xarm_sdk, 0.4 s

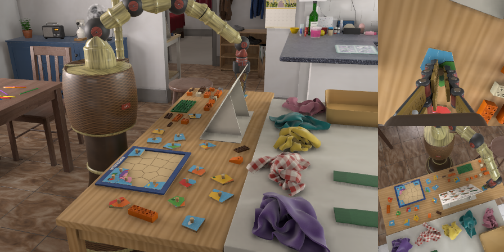R 549 580 68, 0 0 -100, -75 -66 0, 9. Base. Camera 1633 -1225 725, -59 72 -38, 78 62 -3
arm.set_servo_cartesian([548.5, 580.0, 68.1, -180.0, -0.2, -48.6])
arm.set_gripper_position(56)
base.move(0.0, 0.0, 0.0)

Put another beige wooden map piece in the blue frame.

arm.set_servo_cartesian([511.6, 509.8, 139.1, -180.1, 0.1, -49.1])
arm.set_gripper_position(0)
